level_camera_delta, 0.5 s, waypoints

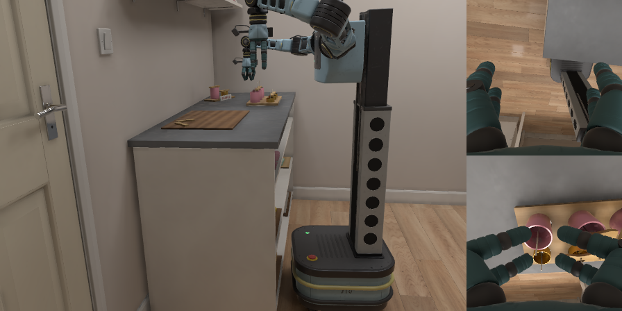R 82 215 2319, 0 100 0, 25 0 97, 24, tips 19 -20 109, 19 21 109, -19 20 109, -19 -21 109. L 87 76 1421, 0 100 0, 9 0 100, 112, tips 19 66 131, 19 -66 131, -19 -66 131, -19 66 131. Base. Camera 1171, -1 27 96, 100 4 0

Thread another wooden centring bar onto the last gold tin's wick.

R499499499500500500501t500500500i500500500m500500500r500500500 L499501499500500500500 B505548638
